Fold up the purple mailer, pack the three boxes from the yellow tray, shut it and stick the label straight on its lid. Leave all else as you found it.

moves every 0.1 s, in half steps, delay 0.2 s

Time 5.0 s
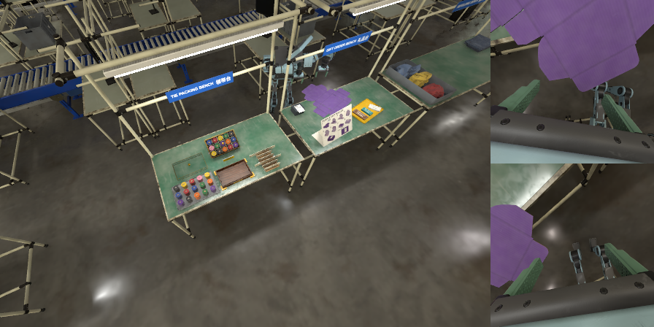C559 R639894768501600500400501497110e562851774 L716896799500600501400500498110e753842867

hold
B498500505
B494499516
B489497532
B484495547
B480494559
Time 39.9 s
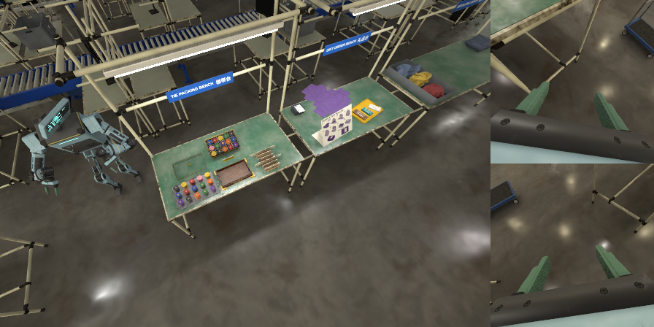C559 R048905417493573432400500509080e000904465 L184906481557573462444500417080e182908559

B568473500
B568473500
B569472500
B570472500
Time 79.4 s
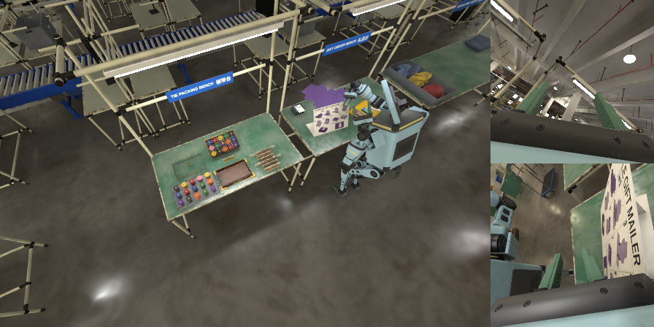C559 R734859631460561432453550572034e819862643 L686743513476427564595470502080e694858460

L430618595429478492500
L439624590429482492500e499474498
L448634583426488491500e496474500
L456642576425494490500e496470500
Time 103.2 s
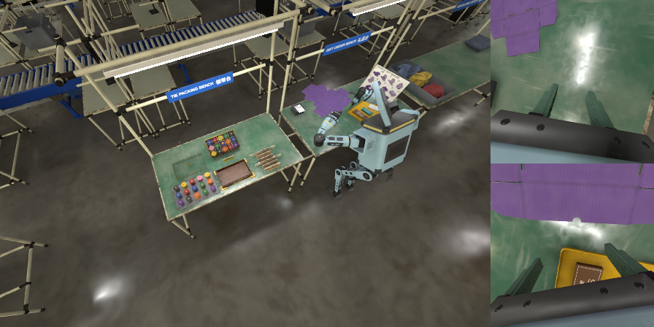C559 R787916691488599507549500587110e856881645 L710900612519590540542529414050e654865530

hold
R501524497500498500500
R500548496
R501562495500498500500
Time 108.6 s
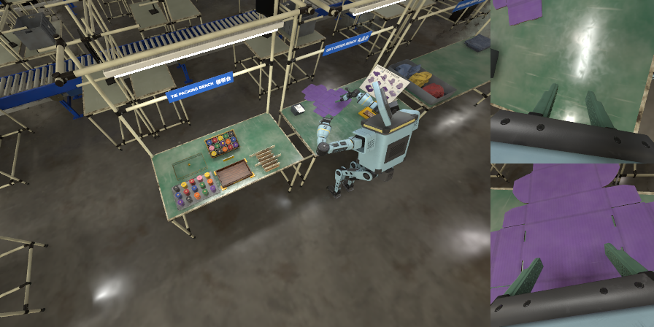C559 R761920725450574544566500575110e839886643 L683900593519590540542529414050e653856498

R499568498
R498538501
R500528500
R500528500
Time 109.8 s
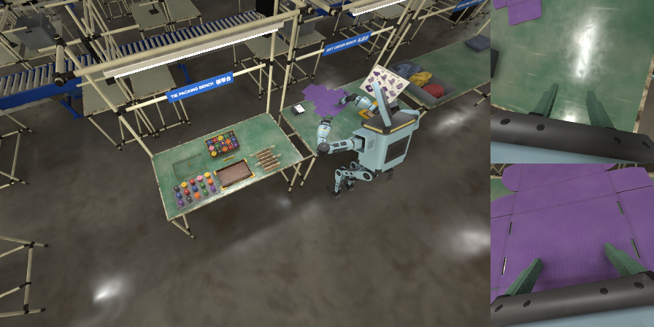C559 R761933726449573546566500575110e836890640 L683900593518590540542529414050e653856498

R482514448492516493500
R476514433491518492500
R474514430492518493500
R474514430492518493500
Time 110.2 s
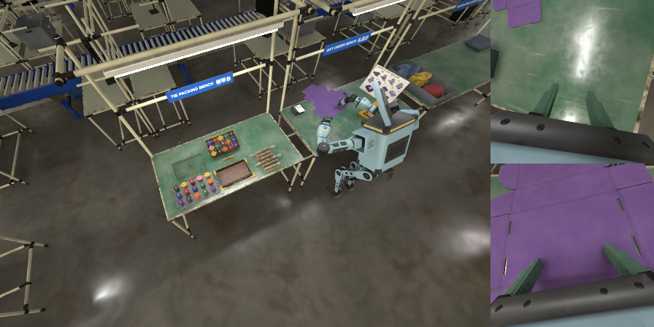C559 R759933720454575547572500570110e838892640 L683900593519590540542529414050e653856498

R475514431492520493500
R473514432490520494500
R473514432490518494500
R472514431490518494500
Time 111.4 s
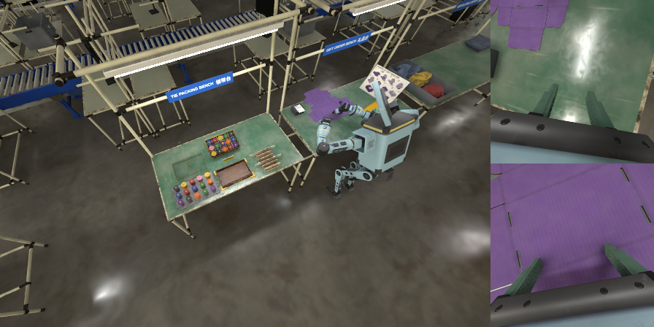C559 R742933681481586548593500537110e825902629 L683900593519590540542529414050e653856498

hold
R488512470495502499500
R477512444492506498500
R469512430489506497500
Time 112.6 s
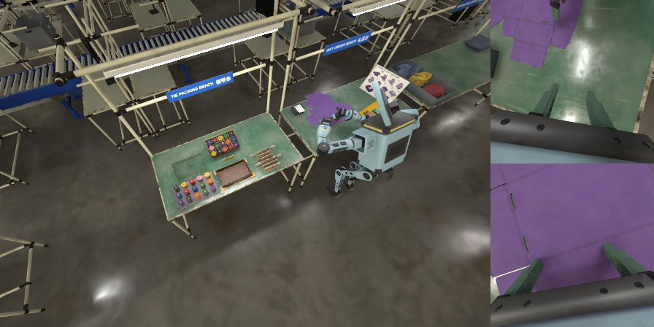C559 R731933655489591540596500528110e810904619 L683900593518590540542529414050e653855498

R472512438492506498500
R482512457
hold
R499512494496500500500
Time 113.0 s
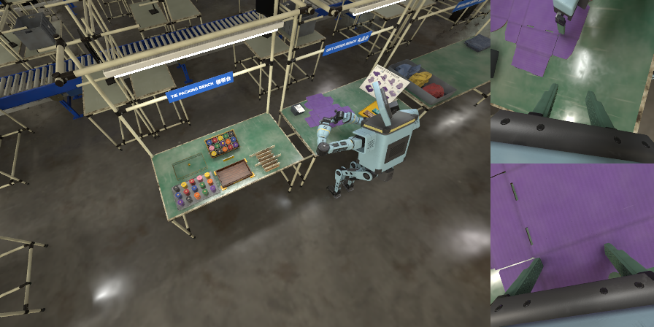C559 R724934641492593535597500523110e803903614 L683900593518590540542529414050e653856498

hold
R500510496497500499500
hold
R500506500
R502486515498498501500
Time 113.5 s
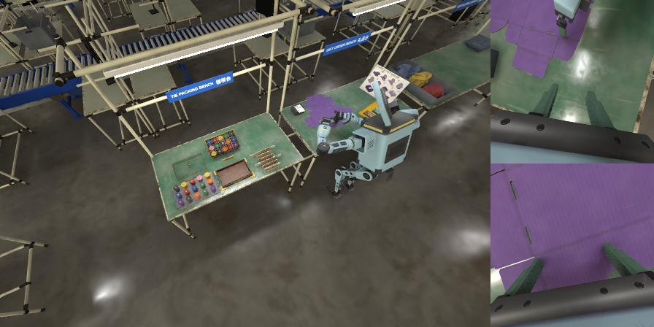C559 R724934640492594534597500523110e802903613 L683900593518590540542529414050e653856498

R500468537500494500500
R499470567500492500500
R500486590500490500500
R502498600503488501500
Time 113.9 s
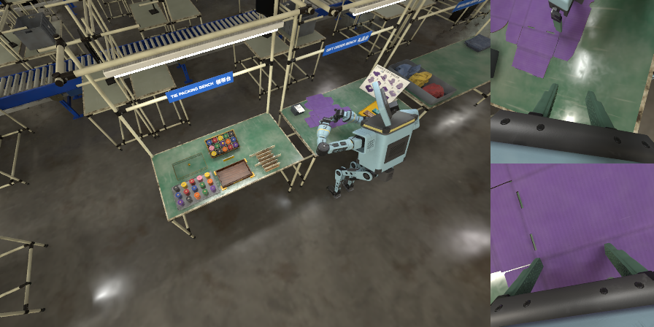C559 R723930645491594534597500525110e802901615 L683900593519590540542529414050e653856498

R500500601503488501500
R499500599503488501500
R498498598503488501500
R499500599504488502500
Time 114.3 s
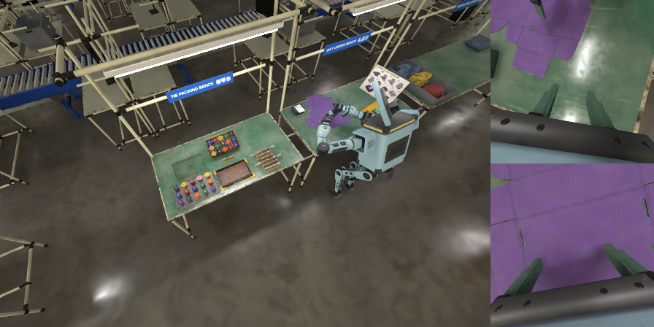C559 R724929667489593534594500533110e802894622 L683900593518590540542529414050e653856498

R500502592502488503500
R500512560
R497522520
R497530499
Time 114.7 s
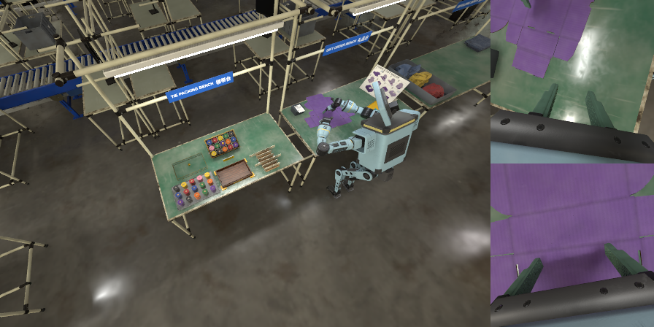C559 R724929687485593534591500541110e799883627 L683900593518590540542529414050e653856498

R501528493
R507518468499498498500
R514512439496498498500e541554500
R518512423494496497500
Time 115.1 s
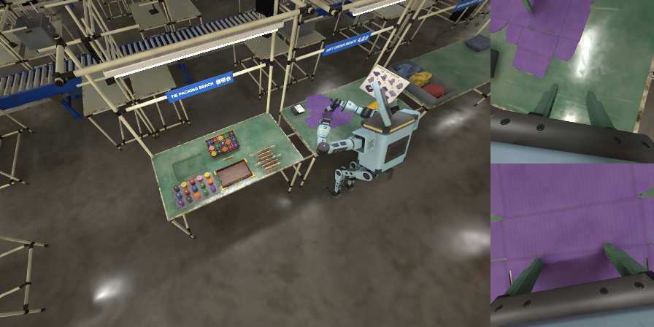C559 R723933687484592535591500541110e797881626 L683900593518590540542529414050e653855498

R519512420
R519512420491498496500
R520512417491496496500
R518512418491496496500
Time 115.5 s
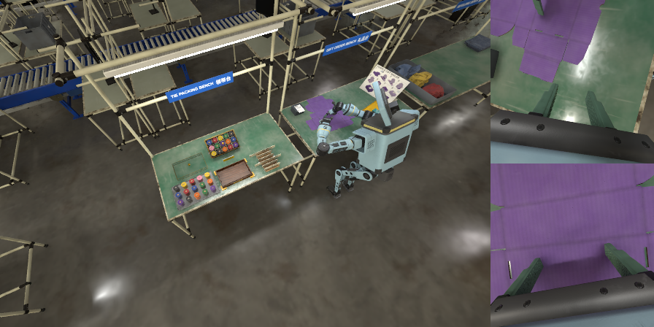C559 R727934672484593533590500543110e805893626 L683900593519590540542529414050e653855498

R518512426
R512512449494498497500
hold
hold
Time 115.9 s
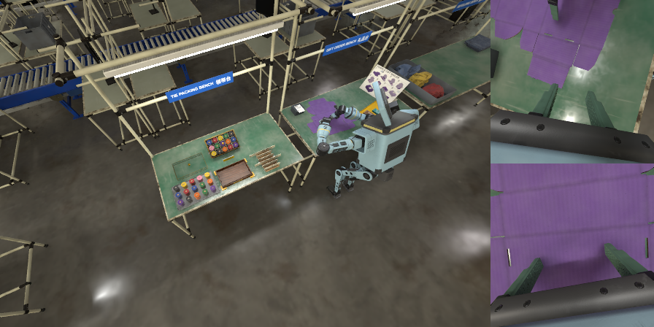C559 R730934657485594529589500546110e810901622 L683900593519590540542529414050e653855498

hold
B497500500
B488501500
B475502500
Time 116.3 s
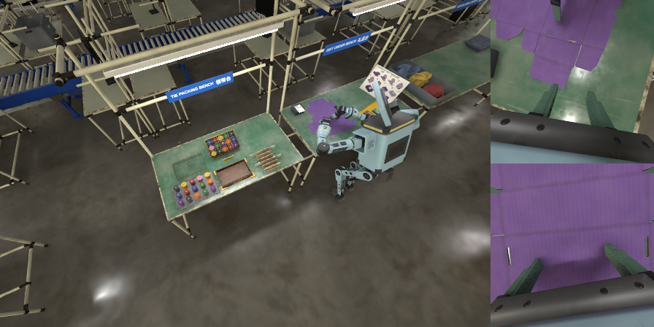C559 R730934656485595528589500546110e811901622 L683900593518590540542529414050e653855498

L501498495 B462503500
B451504500
B443505500
B438505500
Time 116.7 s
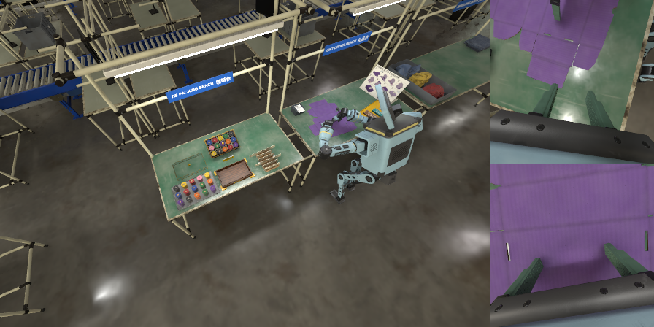C559 R734934645485595528589500546110e814901613 L688900582519590540542529414050e656856489

B437505501
B438505501
B442505500
B450504500
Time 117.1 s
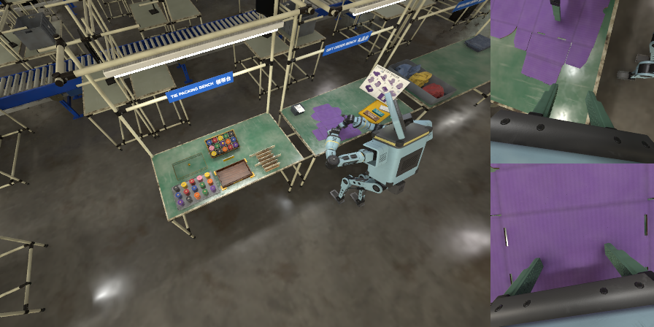C559 R744934620485595528589500546110e823901589 L697900557518590540542529414050e665856465

B460503500
B471502500
B484501500
hold
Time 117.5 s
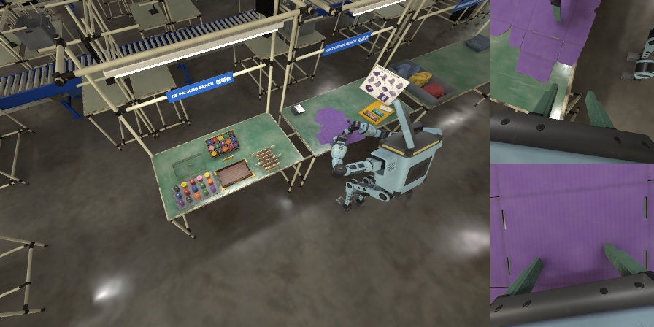C559 R752934601485595528589500546110e831902568 L705899538518590540542530414050e673856444

hold
hold
hold
hold
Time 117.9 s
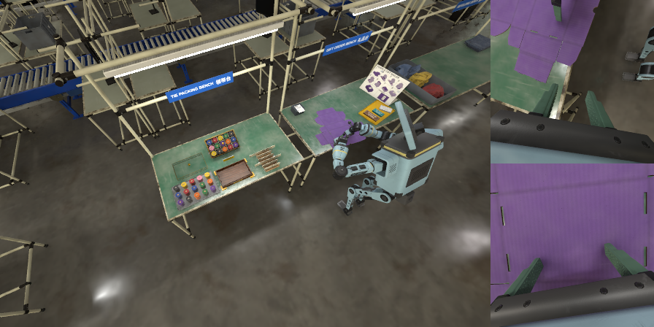C559 R752934598486595528589500546110e833902564 L706900536518590540542529414050e675855440

hold
hold
R500480500500500500460 L530520524503504501500
R502462503500494500500 L562538548505506501500
R506468515501468502500 L577544558508508502500
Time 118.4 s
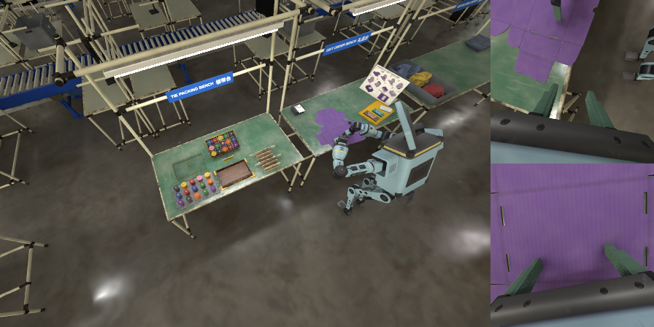C559 R752934598486595528589500546110e833901564 L706900536518590540542529414050e675856440

R517492525501440502500 L576542556511508503500
R523502528501426502500 L578542552511506503500
R522502527498424501500 L578542552512506505500
R522502527498424501500 L579542550515506505500
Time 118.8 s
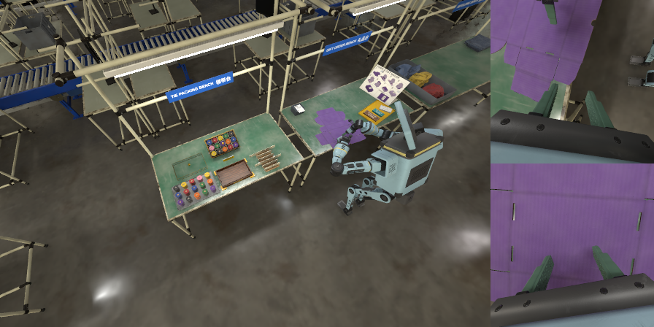C559 R753929600481595525580500560070e837900568 L718907545519588543538534414050e675865454

R524504526501424502500 L581542549516506504500e524550567
R526504526501424502500 L583540545516506504500
R526504526499424503500 L582540543517506506500
R525502527499424503500 L583542540519506505500
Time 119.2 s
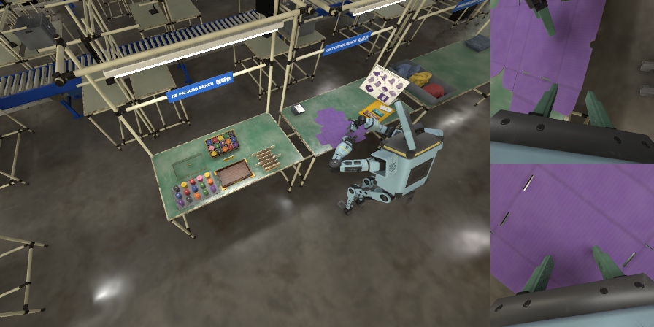C559 R759929607469595509530501596070e846897575 L737917557519584551532544416050e679876469

R525506523501428502500 L576544537518504504500
R515512514501454502500 L545552530
R507522505 L511560524
R499528498 L493554520
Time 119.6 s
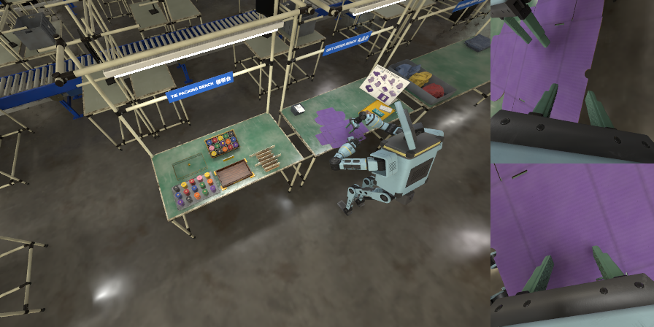C559 R764930612467594493481501598070e849892580 L753925565519578560527555421050e688889481

R499526498 L491538517
R500516500 L493512516
L495492515495500499500
L495470515483500494500
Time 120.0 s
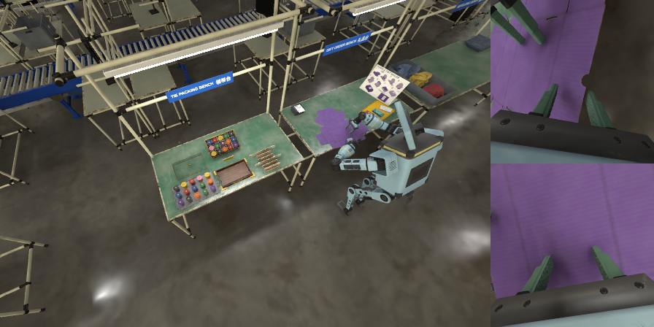C559 R765934613467594489468500595069e849892580 L756937571518576562526557422050e692894482

R502516499 L495456515473500490500
L492450523471500489500
R501516497499498498500 L493452527471500489500
R501516497 L491456533471500489500
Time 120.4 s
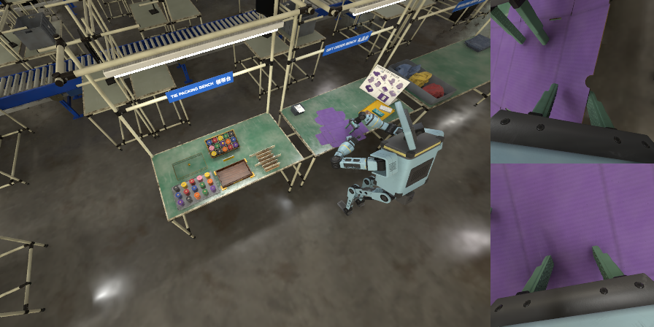C559 R765934613467594490469499595069e849892580 L755932573521582553528547416051e691890487

L490464538471500489500
L486470545471500489500e521464557
L487478549472500491500
L486488552472498491500
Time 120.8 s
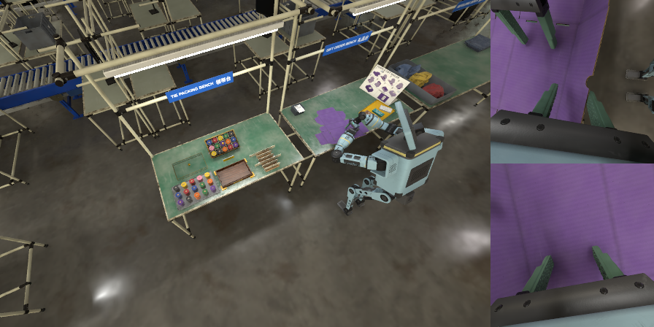C559 R765934613467594490468499595069e849892580 L753924579528590533530525408051e693882498

L491500549473498490500
L512516537485500495500
L534534524495500499500
L548544519
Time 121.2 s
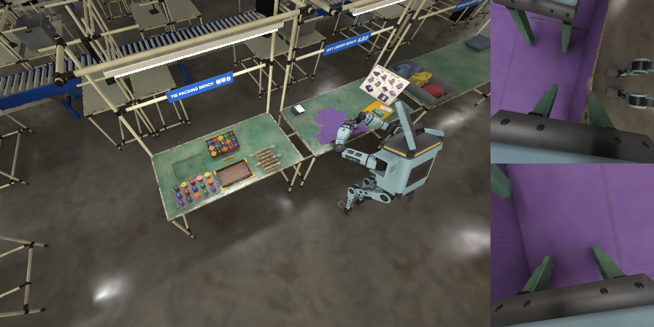C559 R765934613467594489468499595069e849892580 L750921588535593514532502405051e700877511

L547542517
L529528511
hold
L499502503
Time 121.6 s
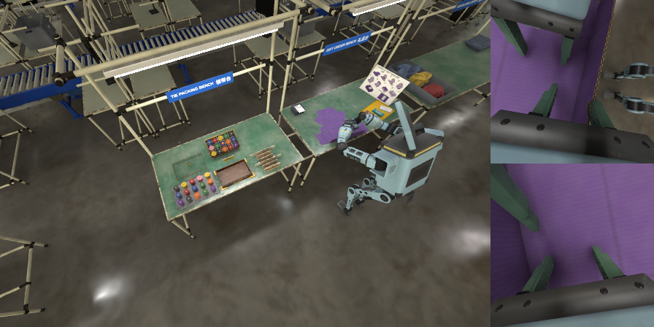C559 R765934613467594489468500595069e849892580 L758929592536593511531500405051e707880516

hold
R502512496499500498460 L498502501500500500460
R505492493499500498460 L499502494500500500460
R508468491499500498460 L499502487500500500460
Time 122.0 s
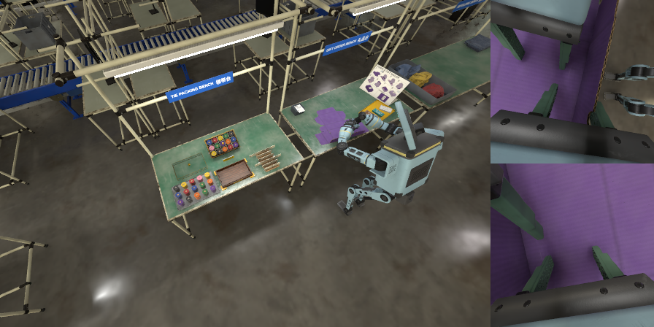C559 R765934613467594489468500595069e849892580 L760930592535593512531500405050e708881516

R508444491500502500460 L498500480500502500467
R508436491500502500463 L499502478
R508440491500502500500 L501504477497502499500
R513442490 L502504478
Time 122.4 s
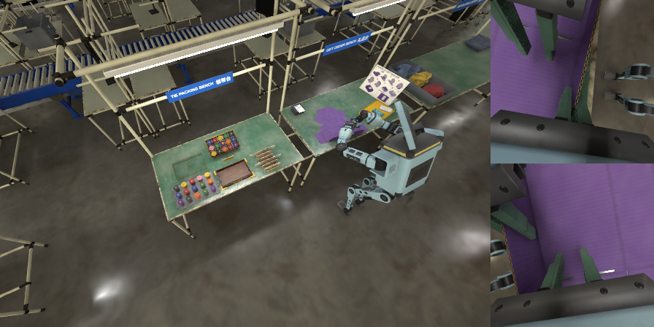C559 R767926611467594490469500595029e851891581 L760930590535593512530501405003e707881515

R537446481 L508506477
R566448470499496498500 L518506476497496499500
R582460462501492497500e575500510 L526506476497494499500e494502494
R585470459501492497500e586488513 L526506476496494500500
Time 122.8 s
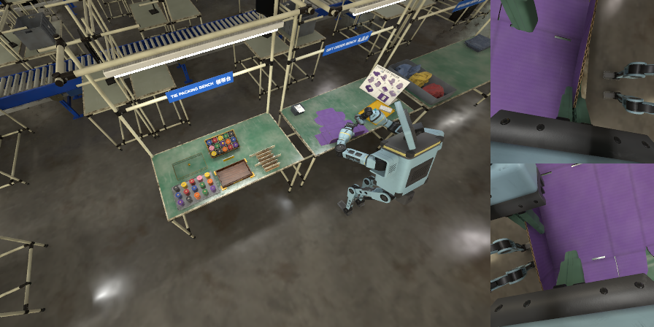C559 R773913608467594490470500595000e855889583 L761930586536593513531502405003e704882512

R587486455501492493500e595480513 L526506476496494500500
R591498453501492493500e595478506 L526506476496494500500
R591504450501492493500e591490494 L526506476496494500500
R590508451502492492500e589486491 L524506477496494500500
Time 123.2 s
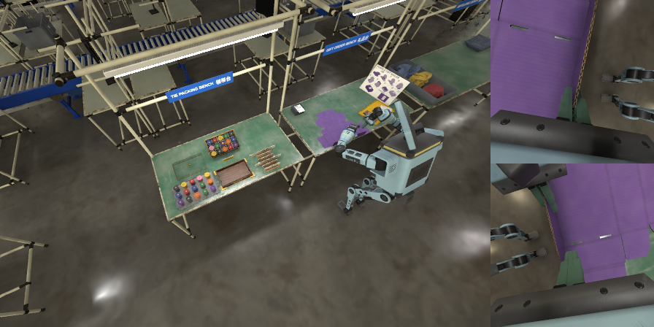C559 R791908599471595490465499593000e873887586 L766930581535593515536502407003e703883510

R576526452501492493500e583486488 L524506477496494500500
R559548455500490496500e569498479 L526506476497494499500
R537574468 L527506478497494499500
R517584481499496498500 L523506480496496498500
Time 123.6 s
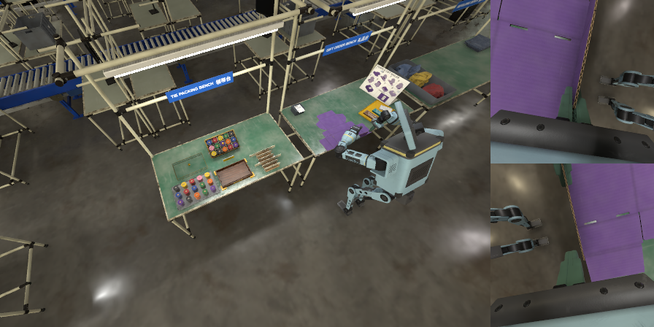C559 R807910590475596490460499592000e892884584 L770930577534593516540502408003e703884509

R505556493 L515506487495498499500
R502520499
L502506496497500499500
L501506497
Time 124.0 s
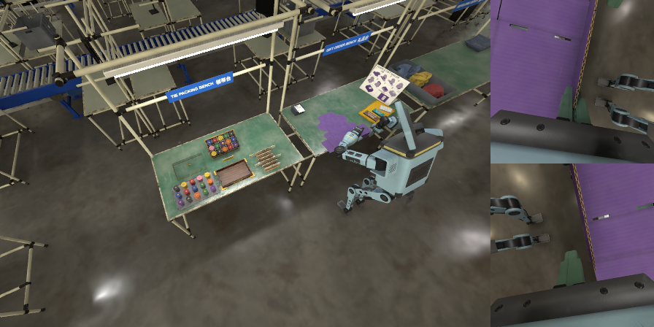C559 R812924585477597489457500590000e899888579 L774930574533593517543501410003e703885509

hold
R496498509
R491498521
R484498544498500501500
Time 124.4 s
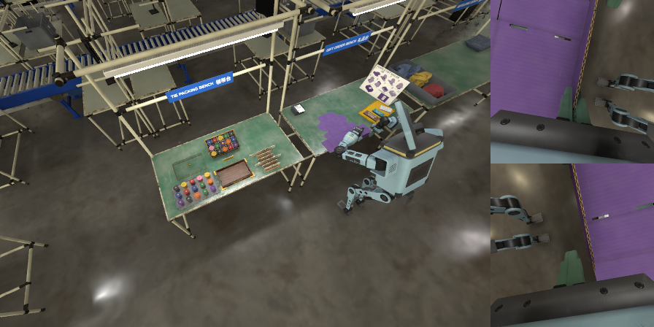C559 R812925586477597489457500590000e899888579 L775930574533593517544501410003e703885509

R473500561499500503500
R455500562499500503500
R438502549499500503500
R424500525499500503500
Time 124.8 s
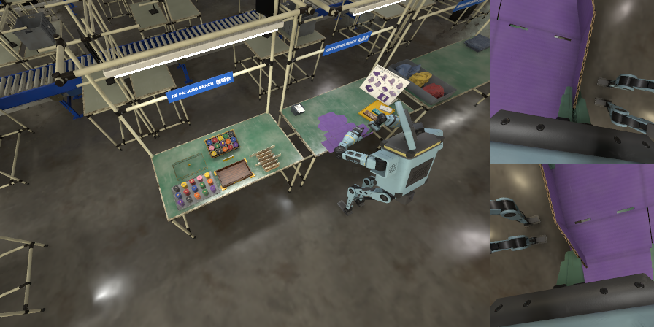C559 R807924596476596488457500590000e895888581 L775930574533593517544501410003e703885509

R422500501499502503500
R428500474499502503500
R438500452500500504500
R458500434
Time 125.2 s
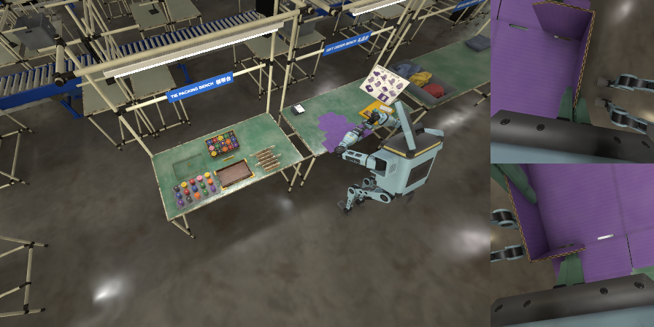C559 R792924599474596487457501590000e880889584 L775930574533593517544501410003e703885509

R478500430499500503500
R491500452
R497494483
R499460510
